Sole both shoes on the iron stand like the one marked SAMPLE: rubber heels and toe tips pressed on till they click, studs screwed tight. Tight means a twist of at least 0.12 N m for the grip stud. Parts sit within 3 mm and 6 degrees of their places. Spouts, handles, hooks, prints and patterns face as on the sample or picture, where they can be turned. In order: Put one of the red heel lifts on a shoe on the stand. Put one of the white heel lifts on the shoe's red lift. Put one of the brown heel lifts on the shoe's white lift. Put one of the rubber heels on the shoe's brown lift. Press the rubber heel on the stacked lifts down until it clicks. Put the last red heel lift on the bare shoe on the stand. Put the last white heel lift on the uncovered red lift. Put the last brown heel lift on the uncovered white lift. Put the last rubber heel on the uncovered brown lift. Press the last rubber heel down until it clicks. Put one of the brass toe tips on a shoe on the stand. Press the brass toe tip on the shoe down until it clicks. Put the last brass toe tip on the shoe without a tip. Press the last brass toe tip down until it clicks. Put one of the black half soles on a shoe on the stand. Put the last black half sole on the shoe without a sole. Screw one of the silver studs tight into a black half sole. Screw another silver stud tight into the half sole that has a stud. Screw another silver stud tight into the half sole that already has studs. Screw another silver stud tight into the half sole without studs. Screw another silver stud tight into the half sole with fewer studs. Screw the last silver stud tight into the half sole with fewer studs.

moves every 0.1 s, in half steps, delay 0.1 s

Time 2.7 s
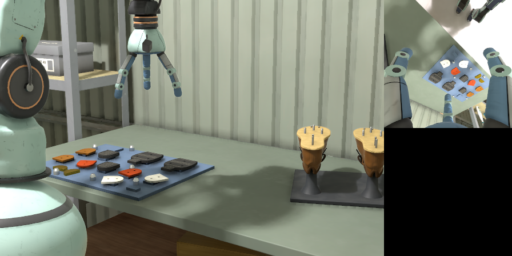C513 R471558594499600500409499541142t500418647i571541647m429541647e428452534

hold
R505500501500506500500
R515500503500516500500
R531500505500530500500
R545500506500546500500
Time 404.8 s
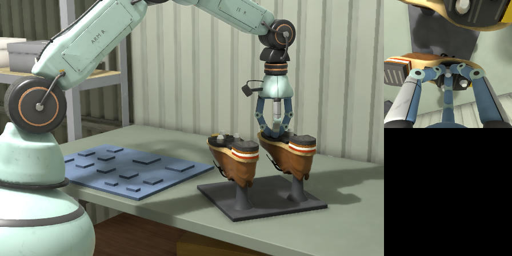C513 R552589608499600500512500599012t500486646i512506646m488508646e478494578

R500498500500608500500i484494491m514488490
R500500500500608500500
R499500498500608500500
R499498498500608500500
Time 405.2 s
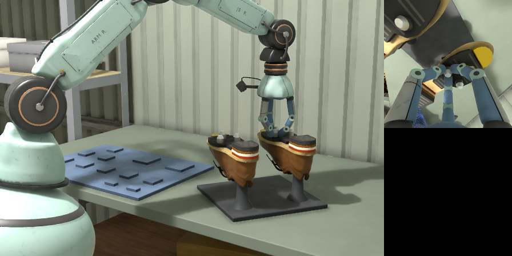C513 R552589609499600500581501559012t500486646i512506646m487508646e478494579

R500498500500606500500
R499500498500606500500
R499498498500608500500
R499498498499608498500
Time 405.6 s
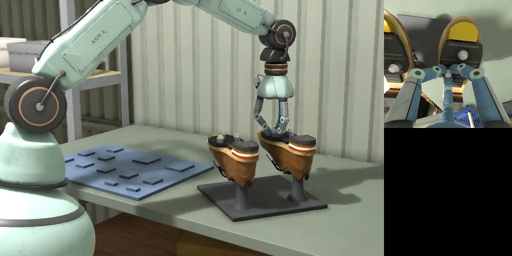C513 R552589609499600500598501481012t500487646i512507646m487508646e478494579

R499500498499610498500
R499498498500610500500
R499498498500608500500
R499500498500608500500
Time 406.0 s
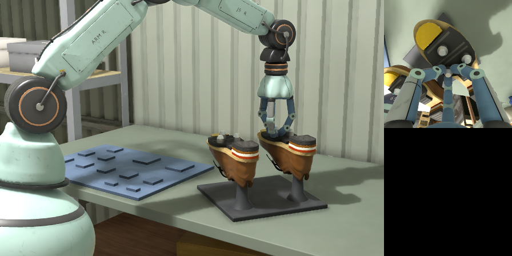C513 R552589609499600500552501415012t500486646i512507646m488508646e478494579

R499498498499608498500
R499498498499606498500i483494490m514487490
R497500499500608500500
R497500499500606500500
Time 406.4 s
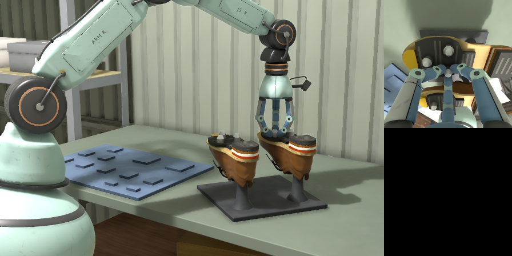C513 R552589608499600500473500404012t500486646i512507646m487508646e478494579

R498498501500592500500
R498498501500574500500
R498500501500542500500
hold
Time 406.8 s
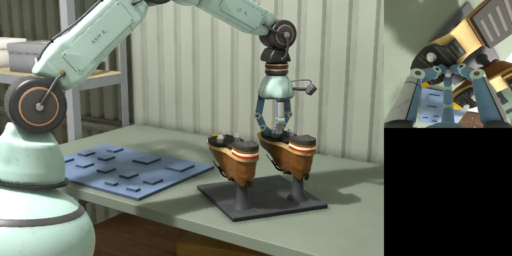C513 R552589608499600500417499444012t500486646i511507646m487507646e478494578

R498498501500502500500
hold
Rt500509496i488495494m511491494
R498498501500494500500t500503499i496498498m504497498
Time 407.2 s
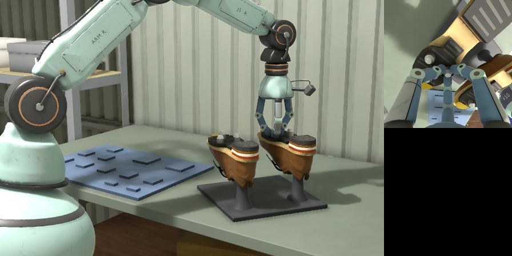C513 R552589608499600500414500449012t500486646i511507646m487507646e478494578

R498498501500486500500t500499500i501501500m499500500
R498498501500470500500t500497500i503502500m497501500
R498498501498450501500t500496499i503502499m497502499
R498498501498424501500
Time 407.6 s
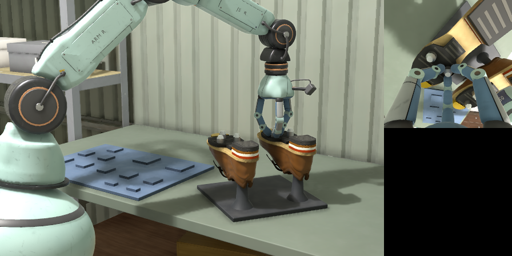C513 R552588608499600500421500439017t500484647i514508646m485508647e478494578

R500498500500402500500i501501500m499501500
R500498500500394500500t500499500i501501500
R500500500500390500500i501500501
R500500500501390502500i501500501m499501501
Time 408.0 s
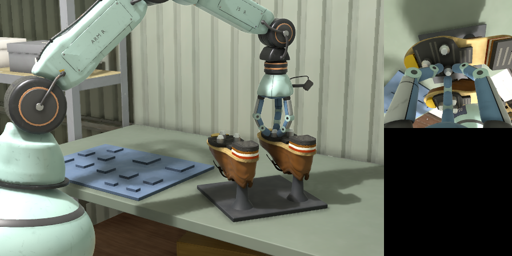C513 R552588609499600500477500403022t500481646i516510646m483509646e477494579

R500498500501392502500i501500501
R500498500500390500500
R500500500500390500500i501500500
R499500498500392500500
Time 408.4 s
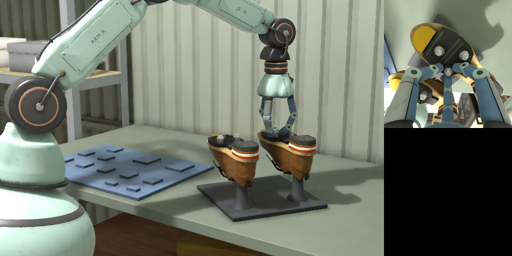C513 R552588609499600500557501418023t500481646i517510647m483510647e477494578

R499500498500392500500
R500500500500392500500
R500500500498392501500
R500500500498392501500
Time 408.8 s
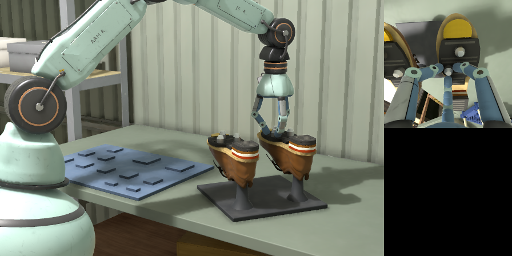C513 R552588608500600500599500487023t500481646i517510647m483510647e477494578

R500500500501390502500
R502500499501392502500
R502500499500390500500
R500500500500392500500
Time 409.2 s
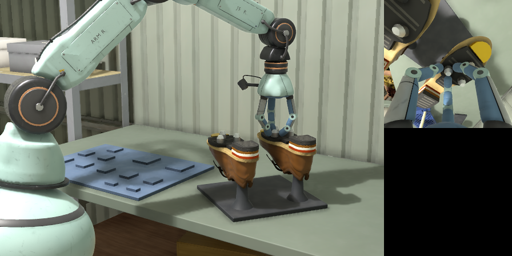C513 R552588608499600500577501564024t500481646i517510647m483510647e478494578

R500500500500390500500
R500500500500390500500
R500502500500392500500
R500502500500392500500
